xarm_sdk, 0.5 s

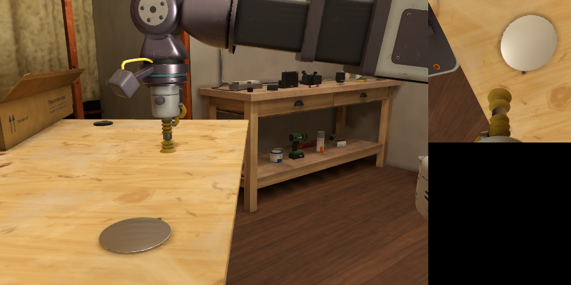R 22 593 140, 0 0 -100, 0 100 0, 40. Camera -449 435 272, 95 18 -24, 18 -98 -2
arm.set_servo_cartesian([21.8, 593.2, 140.4, 180.0, 0.0, 180.0])
arm.set_gripper_position(850)

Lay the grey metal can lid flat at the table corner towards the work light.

finish()
